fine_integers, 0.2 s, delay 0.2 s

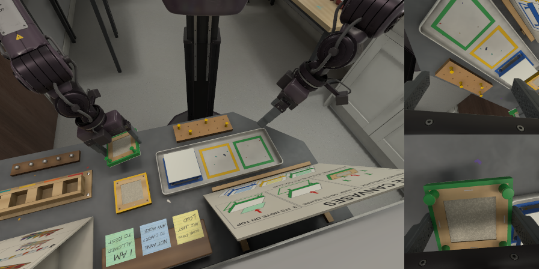R 449 -252 879, 0 26 -97, -28 93 25, 98. L 406 179 989, 0 -41 -91, 80 -55 24, 110. Base. Camera 772 -25 1415, -56 3 -83, 2 100 2
44941,-25198,87896,-4426,30454,3972,9809,40647,17919,98858,24650,12313,-2627,11000,0,0,0

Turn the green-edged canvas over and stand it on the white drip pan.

44962,-19755,91695,-3317,29502,8451,9000,41693,15183,100090,21694,12851,-4472,11000,-2,-3,1
